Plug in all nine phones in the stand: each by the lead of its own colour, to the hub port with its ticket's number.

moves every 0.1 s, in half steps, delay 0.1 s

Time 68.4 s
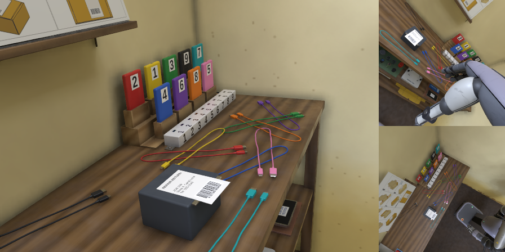C522 R589520369500600500421500561080t513490603i518589604m503590605r489590602e639468424

hold
Rm500499500
Ri498500500m500484499r500491501
Ri496500500m500463488r500464495
Ri496500500m501453468r502446473
Ri497500500m502465463r502457456
Rr502481461
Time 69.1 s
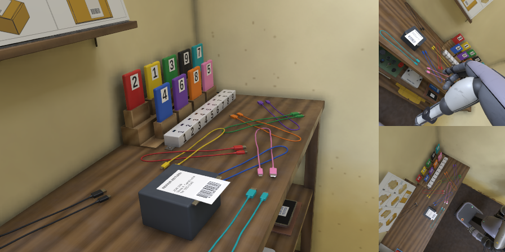C522 R589520369500600500421500561064t513490603i514589604m504545584r490543587e639468424

Rr501497479
Rm500499494
Rm500500496r500500497
Rm500500497 B502503500
B506512499
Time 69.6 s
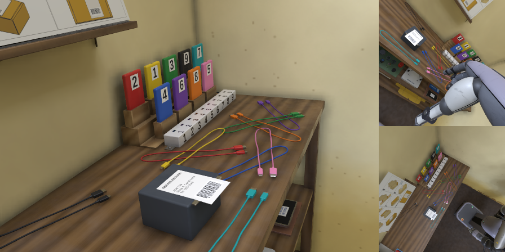C522 R589520369500600500421500561060t513489603i513589604m505537563r492534556e639468424

B513525499
B520537498
B525546498
B528553497
B530557497
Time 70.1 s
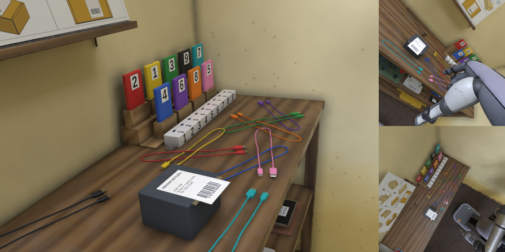C522 R572520361500600500421500561060t513489603i513589604m505537563r491534555e625468417

B531558497
B530556497
B527551497
B523543498
B517533499
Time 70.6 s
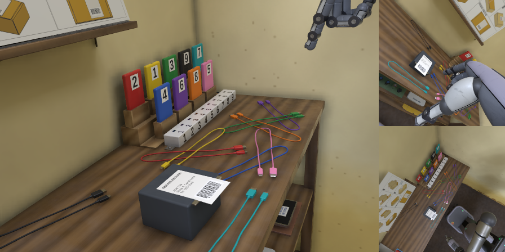C522 R542520349500600500422500562060t513489603i513589604m505537563r491534555e596468404

B511521499
hold
hold
hold
hold
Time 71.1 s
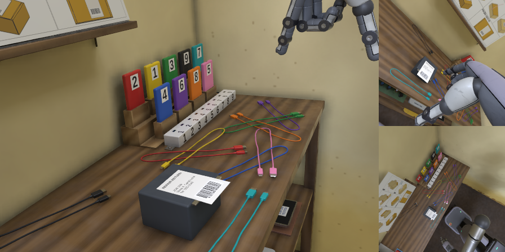C522 R536520346500600500422500562060t513489603i513589604m505537563r491534555e586468400

hold
hold
hold
hold
R506512532502502498500t500505501i500496501
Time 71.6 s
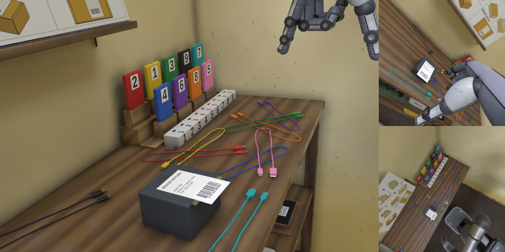C522 R536520346500600500422500562060t513489603i513589604m505537563r491534555e586468400

R510524567504504496500t500512501i500489501
R516538603506508494500t500512501i500487501e524514575
R521544623508510492500t500512500i500487500e529520586
R523548633511510491500t500512500i500488500e533526590
R523550635513510489500t500512500i500487500e539528588
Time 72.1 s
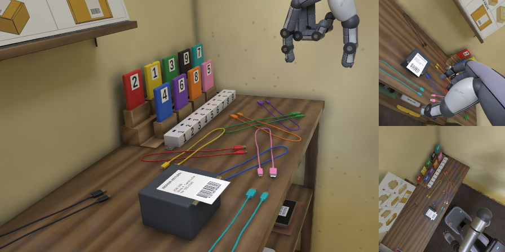C522 R539526362503600503425500566038t513504605i513573605m505537563r491534555e590470410

R525550636513512489500t500512500i500488500e542532584
R525552636513512489500t500510500i500489500e546536581
R527552634513512487500t500508500i500495500e548540577
R527552634513512487500t500501500e550544571
R527550634513514487500t501508498i501489497m500500499r500500499e550548567
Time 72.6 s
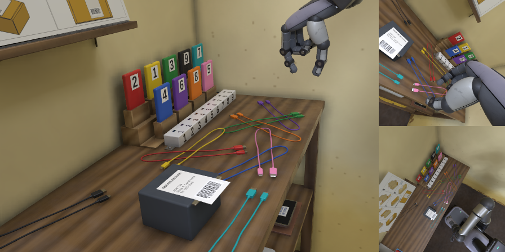C522 R544536391511599511430500571015t513519605i513558605m505536563r491534555e598476428

R527550634513514487500t500502500i500498500m500500499r501500500e553550561
R527552632513514487500t500509498i500493498r500500499e553554557
R527552632513514485500t501519494i502484494m500500498r500500498e553554551
R529552632515514485500t500503500i500498500m500500501r499500500e552556545
R529552634515516485500t500493502i499508503r500500501e552554541
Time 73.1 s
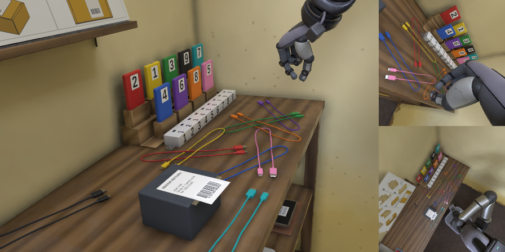C522 R550547418522596517437501578000t513533601i514544601m505536561r492534554e609487441

R531552632515516485500t499490503e550554535
R531552632513516483500e546552531
R531554632513514483500e543550524
R531554632513514483500t500499500e537548522
R533556632513514483500e531544518
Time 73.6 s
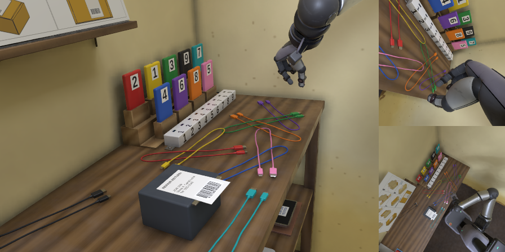C522 R556558446535591522446501584009t513524604i513555606m505536563r492534555e620498448

R533556632513516483500e523540515
R533556632511516483500e515536513
R533556632511514483500e507532510
R535558632511514483500e499528510
R535560632511514483500e489530511
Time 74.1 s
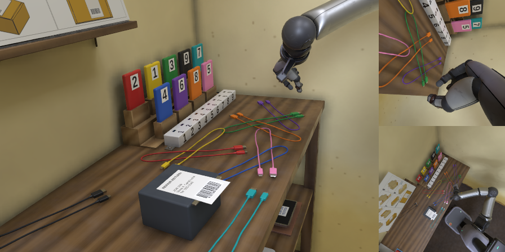C522 R564570473549584523455501589010t513523604i513555606m505536563r492534555e624506451

R535562630509514484500
R533562630509512484500
R531564628509512484500
R529566622509510486500
R526568608507510488500
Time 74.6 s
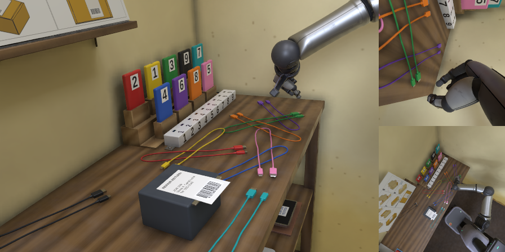C522 R572583499561576522464501593010t513523604i513555606m505536563r492534555e620512453

R521568587506506492500
R513564557504504494500e460540506
R504558530e470538504
R499538512
hold
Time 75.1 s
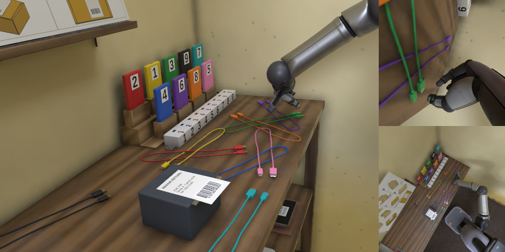C522 R576597514566572521468501595010t513523604i513555606m505536563r492534555e611520455

R498504500
hold
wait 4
R498496496
hold
hold
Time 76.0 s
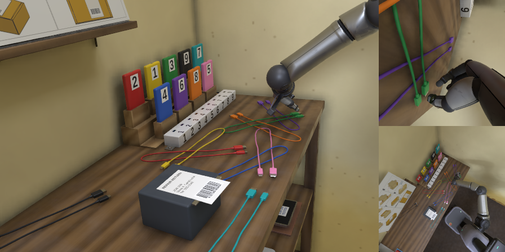C522 R575598514566572522468500595010t513523604i513555606m505536563r492534555e609521455

R500496498
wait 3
R488504493
R478512491502502500500
R475520489
R480522491
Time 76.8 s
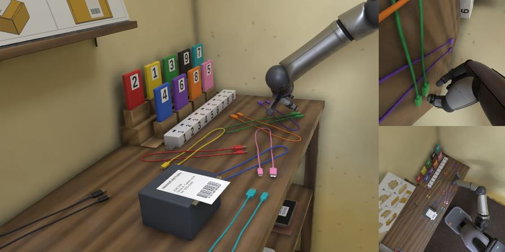C522 R574599513566572522468500595010t513523604i513555606m505536563r492534555e608522455

R490520495
R498516498
R508510500
R514504503
R522502503
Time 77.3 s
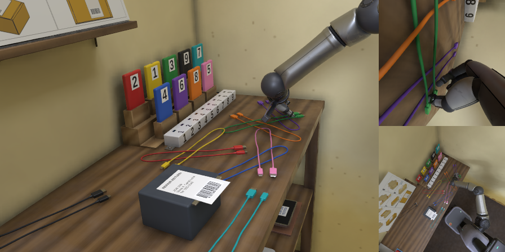C522 R572603513566572522469500595010t513523604i513555606m505536563r492534555e604524455

R524502505
R520502503
R512504503i500501500
hold
Ri500502500
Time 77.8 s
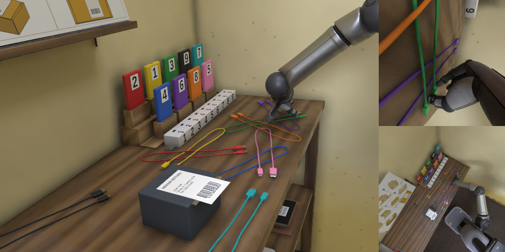C522 R575603514566572522469499595010t512523604i513555605m505536563r492534555e607524455

Rt501499501
Rt500504500i500496500
hold
Rt501506500i501495500
Rt501505500i501494500
Rt501500500i501498500
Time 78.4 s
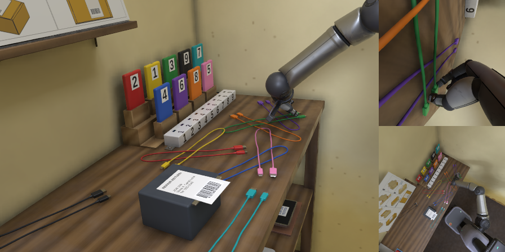C522 R575603514566572522469499595006t512526605i513553606m505536563r492534555e607524455

R504504496498502500500t501505498i501493498m500500499
Rt502510497i502488496m500500497r500500498
Rt502513496i503486495
R502502496t501511496m500500497r500500497
R502496498t501512496i502485495m500500497
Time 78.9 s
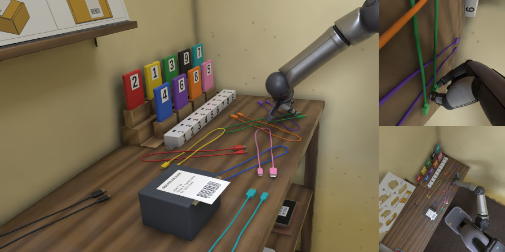C522 R575603514566572522470499595003t512528604i513552606m505537560r492534554e607524455

R502488498i502485495r500500498
R502480498m500500497r500500498
R500468498t501508498i502490497r500500498
R500462496t500505499i501493498m500500497r500500498
R500464496r500501498
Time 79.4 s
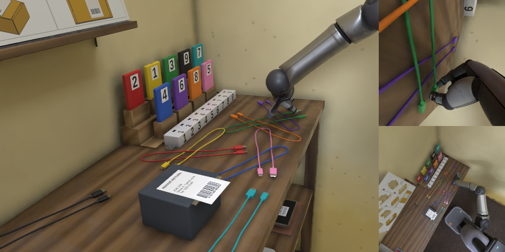C522 R575601514566572521470500595003t512528604i513552606m505537556r492534551e608522455

Re514494501
R500488498t501506498
hold
hold
hold
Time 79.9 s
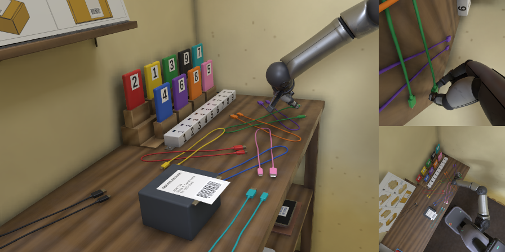C522 R575596514566572521470500595004t512527604i513551606m505537555r492535549e610520455

R496466492500502504500t501508498i501492498m500500501
R489438485497504510500t501509498i501491497m500501500r500501500
R472422470495512522500m500501499r500501499
R456430456492516532500t502510498i502490497
R441446447490522538500t501509497i501491497m500500499
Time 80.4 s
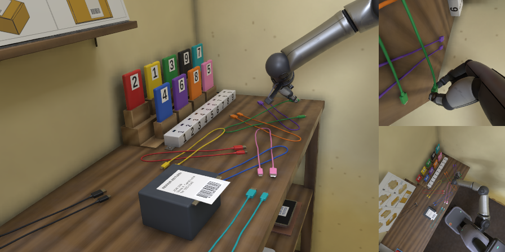C522 R574589512563575519472500596004t512527604i513551605m505538554r492536548e613517455

R433458446492522542500m500500499e504486496
R429470448492524542500r500500499e496494498
R429478450494524544500
R428484454494524544500
R428488456496522544500
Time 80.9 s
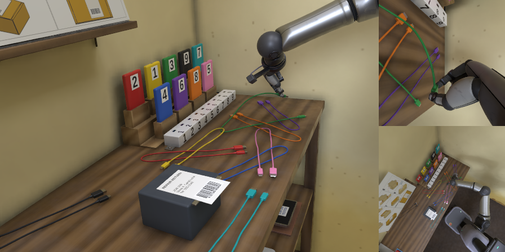C522 R560582501541591506487500599004t512527604i513551605m505538553r492536547e613514454

R428490460498522544500
R430492464500522544500
R430494468502524544500
R429496472502524544500
R429498474504524544500e478512501
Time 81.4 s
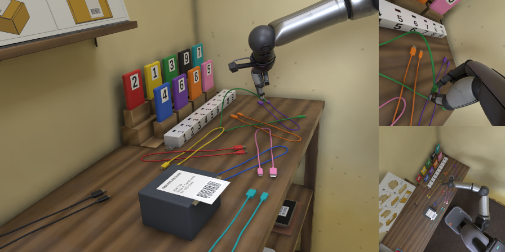C522 R544580494511599500504500600004t512527604i513551605m505538553r492536547e610513454

R429498478506522542500
R431498482508522542500
R433500484508522542500
R435500486510522543500
R435500488512522543500
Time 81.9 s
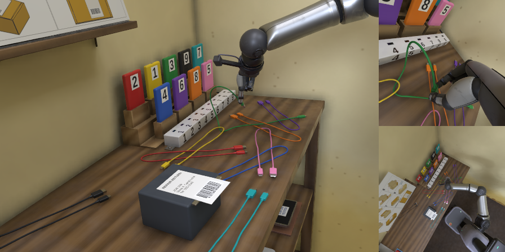C522 R529580490481598504520500598004t512527604i513551605m505538553r492536547e605515453

R436498493514524543500
R436500493514524543500
R436500495516524543500
R436504497516522541500
R436508507518522541500e449532489
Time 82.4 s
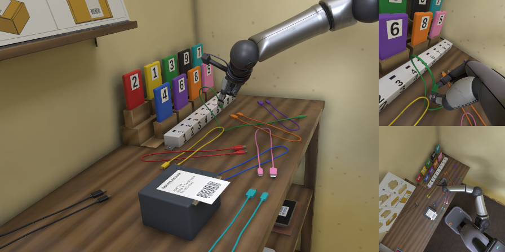C522 R515580489455588517536500593004t512527604i513551605m505538553r492536547e597518452

R433516516518522537500e445542485
R432526532514516529500
R432532542509510519500t501511497i502490497
R437532545506504508500t501513496i502488496
R448528539t502515495i503486495
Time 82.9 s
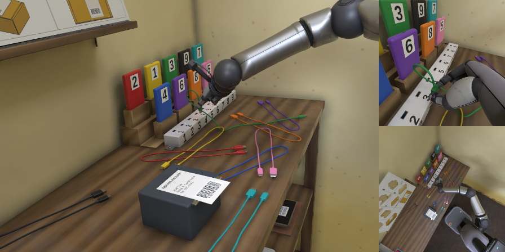C522 R502583493440573532548500588004t512527604i513551605m505538553r492536547e585525449

R469518524t502516495i502484494
R485508511t503518494i503482493
Rt502516495i502484494
Rt502510497i502489497
R500498498t501508498i500491497
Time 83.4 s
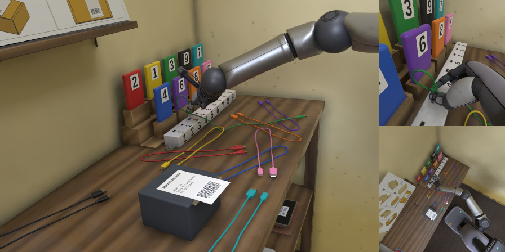C522 R494588499439571534549500587003t512528604i514551606m505538553r492536547e577531445

hold
hold
R498502498502506502500
R496506498502510504500
R496508498502510504500
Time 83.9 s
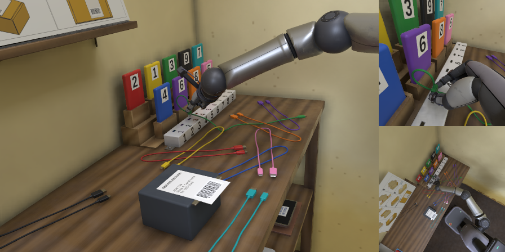C522 R494588499439571534549500587004t512527605i513551605m505538553r492536547e577531444

R498506498500506504500
R500504498
R500504498
R500504496
R500504496
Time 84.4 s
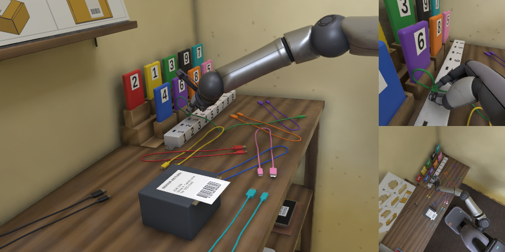C522 R493589500439570537553501585005t512527605i513551605m505538553r492536547e575533443

R500504496
R500506498
R500506498
Rt502512497i502490497
Rt502514495i502488496
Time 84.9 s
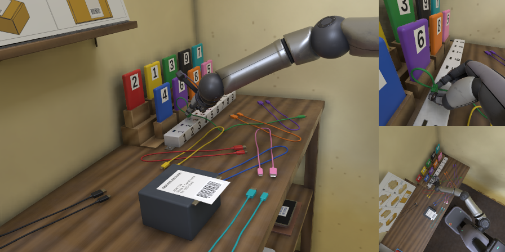C522 R493590500439570537553501585005t512527605i513551605m505538553r492536547e575534443

R500502498t501515495i502487495
Rt501517494i502484494
Rt501518493i503482493
R500502498t502526489i505475488
R500504498502498498500t503528487i506473486
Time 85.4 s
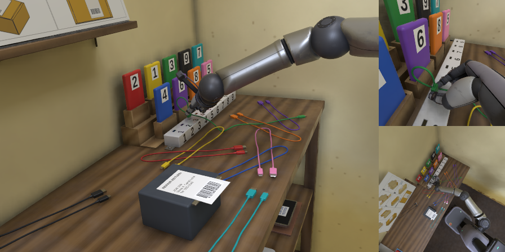C522 R493591499439570537553501585003t513528604i513551605m505538553r492536547e575534443

Ri505472486
R500508498504498498500
R498510496504498498500
R498512496504498498500
R498512496504500498500
